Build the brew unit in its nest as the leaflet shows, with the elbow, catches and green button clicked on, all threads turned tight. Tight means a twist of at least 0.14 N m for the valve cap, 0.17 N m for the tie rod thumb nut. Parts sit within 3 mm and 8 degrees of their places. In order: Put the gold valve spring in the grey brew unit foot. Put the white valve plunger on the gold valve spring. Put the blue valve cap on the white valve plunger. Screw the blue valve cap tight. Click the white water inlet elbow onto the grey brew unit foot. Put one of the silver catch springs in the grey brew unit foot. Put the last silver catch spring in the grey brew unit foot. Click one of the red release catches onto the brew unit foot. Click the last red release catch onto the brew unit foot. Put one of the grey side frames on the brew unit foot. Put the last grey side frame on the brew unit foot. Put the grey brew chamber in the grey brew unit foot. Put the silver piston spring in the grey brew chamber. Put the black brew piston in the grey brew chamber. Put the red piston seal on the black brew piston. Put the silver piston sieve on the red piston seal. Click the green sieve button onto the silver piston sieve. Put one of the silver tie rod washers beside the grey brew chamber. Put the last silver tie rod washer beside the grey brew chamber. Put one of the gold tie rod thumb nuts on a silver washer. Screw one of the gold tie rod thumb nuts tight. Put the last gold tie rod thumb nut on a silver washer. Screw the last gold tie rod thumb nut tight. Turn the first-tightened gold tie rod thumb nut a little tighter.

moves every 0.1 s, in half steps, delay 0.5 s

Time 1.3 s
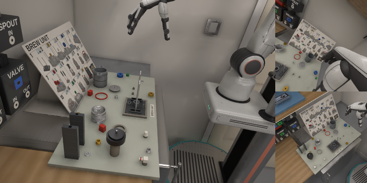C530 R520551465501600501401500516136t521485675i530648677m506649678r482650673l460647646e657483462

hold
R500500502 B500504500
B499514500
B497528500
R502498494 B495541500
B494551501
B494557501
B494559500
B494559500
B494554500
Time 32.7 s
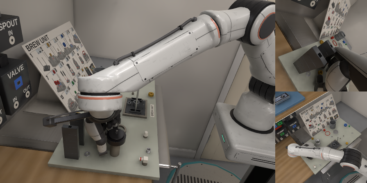C530 R486618361518598498473507596013t524542654i524592657m509562605r486557594l470556584e575515377

Ri500496500
Rt500502500i501495500
Rt500502500
Rt500502500i501495500
Rt500503500i500495500
Rt500503500
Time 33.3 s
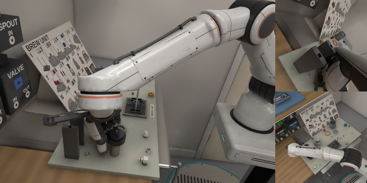C530 R486618361518598497473508596009t524546654i525589657m509562605r486557594l470556584e575515377

Rt500504500i500495500
Rt500499500i501495500
Rt500501499i500498499m499500500r500500499
Rt501503498i501497497m499500497r500500496l500500497
Rt501505497m500499495l501500496
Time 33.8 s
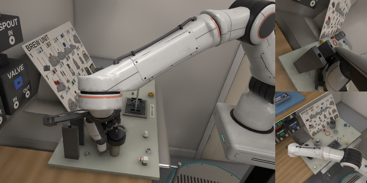C530 R486618361518598497473508596002t524549655i526582657m509562605r486557594l470556584e575515377

Rt501506498i501495498m500500495r500500496
Rt500504499i500497499m500500495r500500496l501501496
Rm500500496r500500496
Rm500500496r500501496l500501497
Rt500502499i500499500m500500499r500501500l500499500
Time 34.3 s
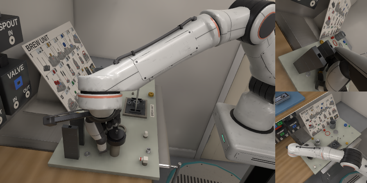C530 R486618361518598497473508596001t524549655i526580657m509562603r486557592l470556583e575515377

Rt501500500i500500501m500500502r500500502l500499502
Rt500499500i500501500m500500503
Rt500498500i500502500
Rt500497500i500503500
Rt500496500i499503500
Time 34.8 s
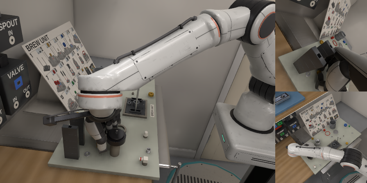C530 R486618361518598497473508596000t524549655i526579656m509562596r486557586l470557577e575515377

Rt500496500i499506500m500500503r500500502l500500502
Rt500499500r500500503
Rm500500503l500500502
Ri500502500m500500503r499500503l500500503
R502498502500498502500m500500503r499500503
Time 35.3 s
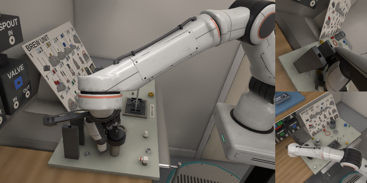C530 R486618361518598497473508596004t524547655i526582656m509562599r487557588l470556580e575515377

R502498500498494504500m500500503l501500502
R500498498496492504500
R500500500494492504500
R500502502496494504500
hold
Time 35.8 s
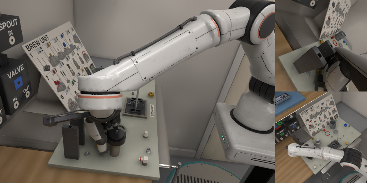C530 R486618361518598497472508596009t524545655i525588656m509561603r486557592l469556583e575515377

hold
hold
hold
hold
Rt500505500i500495500
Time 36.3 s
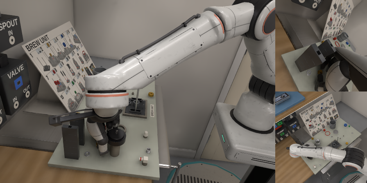C530 R486619361515599495466510594009t524545655i525588657m509561605r486557594l470556584e578512378

hold
Ri500495500
Rt501503500i501495500
Ri501495500
Rt500499499i500499499
Rt500502498i500498498m500500497r500501497l500500498
Rt501504497i501496497m500499495r500500496l501500496
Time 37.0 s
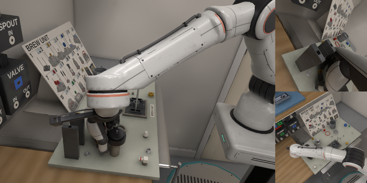C530 R486619361515599495466509594002t524549655i525584657m509561605r486557594l470556584e578512378

Ri501497498r500500496
Rt501505499i501495499m500500495r500500496l501501496
Rt500504499m500500495r500500496l501501496
Rr500501496
Ri500496498m500500496r500501496l500501497
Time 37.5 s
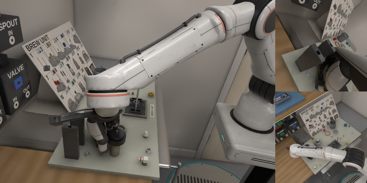C530 R486619361515599495466510594001t524550654i526582656m509561603r486557591l470556582e578512378

Rm500500496r500501496l500501497
hold
R502488502t501504499m500501496r500501497l500501497
R502470502
R500440502t501505499i501495498m500502498r499502498l500501498
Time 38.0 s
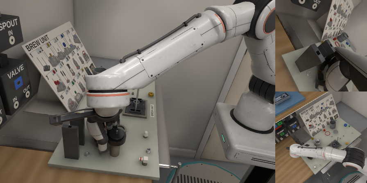C530 R486619361515599495466510594000t524550654i526581657m509561596r486557585l470557577e578512378

R502410502m500502498
R502388504
R502380510r500502499
R504410534
R506460574
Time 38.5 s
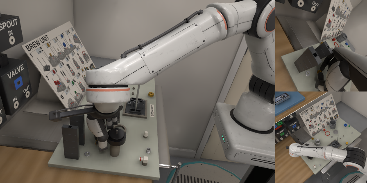C530 R486613361515599495466510594000t525550654i526581656m509562590r486559581l469559573e579510379

R507512602
R505544608
R507560604
R509564604
R509562602
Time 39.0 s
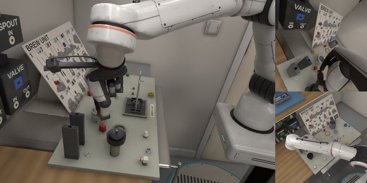C530 R486589369514599495466510594001t525550655i526581657m509564589r486561580l469559572e586502385

R507562602
R507558592
R506550574
R507540554
R504532532
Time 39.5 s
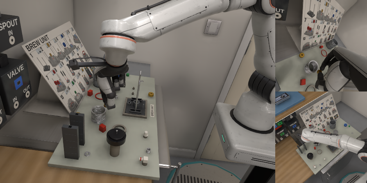C530 R488604397515599495466510593001t525550655i526581657m509564589r486561580l469559572e587498396

R503522514
hold
Rt500503499i501496498m500500501
Rt500504499
Rt500505498i501495497
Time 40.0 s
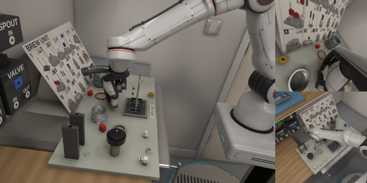C530 R489617415516599495466510594001t525550655i526581657m509564589r486561580l469559572e584499402

R502498502
hold
Rm500500499
Rt501505498
Ri500496499
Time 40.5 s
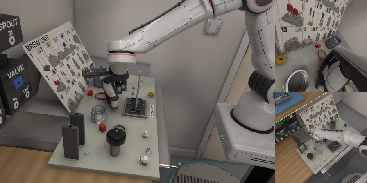C530 R489618415515599495466510594001t524550655i526581657m509564590r486561580l469559572e584499402

Rt500502499i500498499
Rt500499500i500501500m500500501
hold
Rt500498500i500502500
Rt500497500i500503500
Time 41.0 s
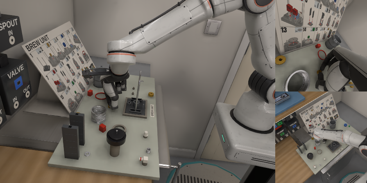C530 R488618416515599495466510594000t524550655i526580656m509564589r486561580l469559572e584499402

Rt500495500i500504500
Rt500494500i499508500m500498507r500497504l501498505
Rm500498510r500496506l500498504
Rm500498511r500498508l500497508
Ri499502501m499500508r500499505l501499506
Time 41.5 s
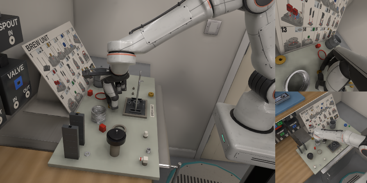C530 R489618416515599495466510594004t524548655i526582656m509564590r486561580l469559572e584499402

Rm499500505l501500504
Rt501500500r500500503l501500502
Rm500501502r500500503l500500503
R502500502r500500503
Rr500500503
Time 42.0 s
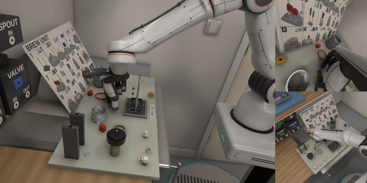C530 R489618415515599495466510594012t524542655i525591656m509561602r486558588l469556580e584499402

R502498502m500500501l501499501
R502488500500490502500r500500502
R502478500500478502500
R502474500500458504500
R500478498500436506500
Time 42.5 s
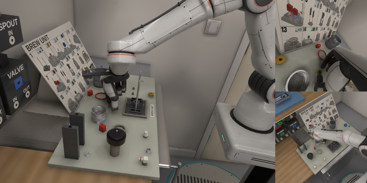C530 R489618416515599495466510594013t525542655i524592657m509562605r486557592l469556584e584499402

R502482498498422508500
R504486498496416510500
R504488498496428508500
R502490500496452506500
R500492500496464506500
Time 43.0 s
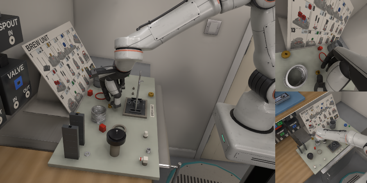C530 R488614415514599501438508578013t525542655i524592657m509562605r486557594l470555585e592493404

R502494502496466504500
R502494502496466504500
R502494502496470504500
R502494502496474502500
R500494504496476502500
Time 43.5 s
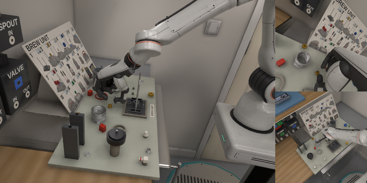C530 R488612415507600505405505531013t525542655i524592657m509562605r486557594l470555585e603488409

R500494502496476502500
R502496502498476502500
R502496502498476502500
R502496502496474500500
R500496500496470500500
